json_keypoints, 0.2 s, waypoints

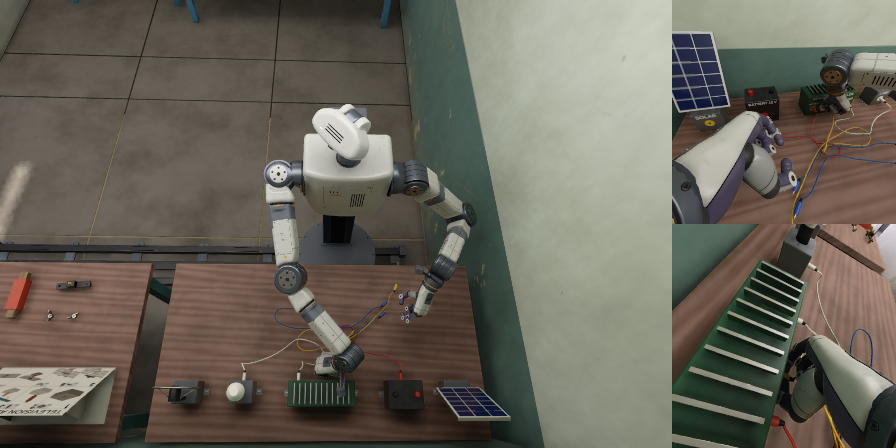R 673 -53 31, 21 20 -96, -14 -96 -24, 0, tips 16 35 106, 20 55 108, 6 45 61, -10 44 55, -22 43 50. L 462 195 179, 2 -62 -78, -100 -4 0, 11, tips 17 -29 106, 18 -65 108, 6 -43 74, -10 -40 66, -22 -39 60. Base. Camera 735 -82 1518, -41 4 -91, 1 100 4
{"right": {"points": [647.5, -77.4, 146.0, 674.6, -43.3, 33.7, 671.8, -62.6, 28.9], "thumb": [16.0, 35.2, 106.0], "index": [19.9, 55.2, 108.1], "middle": [6.2, 45.4, 61.4], "ring": [-10.2, 43.7, 54.7], "little": [-22.3, 42.8, 49.9]}, "left": {"points": [459.5, 269.5, 272.9, 447.1, 194.5, 178.8, 477.9, 195.7, 178.8], "thumb": [17.1, -28.6, 106.3], "index": [17.7, -65.4, 108.0], "middle": [6.3, -43.5, 74.5], "ring": [-9.9, -40.2, 66.0], "little": [-21.6, -39.2, 59.7]}, "base": [0.0, 0.0, 0.000]}

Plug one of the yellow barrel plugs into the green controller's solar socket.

{"right": {"points": [648.3, -77.5, 145.9, 675.4, -43.5, 33.6, 672.7, -62.7, 28.8], "thumb": [16.0, 34.2, 106.0], "index": [20.1, 56.2, 108.2], "middle": [6.2, 45.4, 60.5], "ring": [-10.9, 44.3, 54.1], "little": [-22.5, 43.0, 49.9]}, "left": {"points": [459.9, 269.9, 272.6, 447.3, 194.6, 178.7, 478.3, 195.8, 178.7], "thumb": [17.0, -27.9, 106.3], "index": [17.4, -65.5, 107.6], "middle": [6.3, -43.5, 74.1], "ring": [-10.2, -40.3, 66.2], "little": [-20.9, -39.2, 59.5]}}
